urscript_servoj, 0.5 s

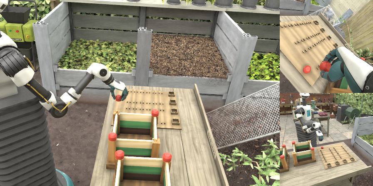R joints 24 5 104 -8 -93 19, 524 -292 179, 0 0 -100, 93 -38 0, 31, tips 15 24 124, 22 69 125, 4 71 126, -13 64 122, -28 65 109. Torso joints 457. Base. Camera -241 -1375 1045, 55 64 -53, 78 -63 5
servoj([0.4155, 0.0815, 1.8234, -0.1475, -1.6274, 0.3232])
rq_move(173)
set_thumb([0.015, 0.024, 0.124])
set_index([0.022, 0.069, 0.125])
set_middle([0.004, 0.071, 0.126])
set_ring([-0.013, 0.064, 0.122])
set_little([-0.028, 0.065, 0.109])
set_torso([0.457])
set_base([0.000, 0.000, 0.0000])

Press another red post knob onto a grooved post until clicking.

servoj([0.3313, 0.4567, 2.0801, 0.1010, -1.8665, 0.6239])
rq_move(213)
set_thumb([0.016, 0.046, 0.118])
set_index([0.020, 0.056, 0.122])
set_middle([0.005, 0.061, 0.123])
set_base([0.000, 0.000, 0.0001])
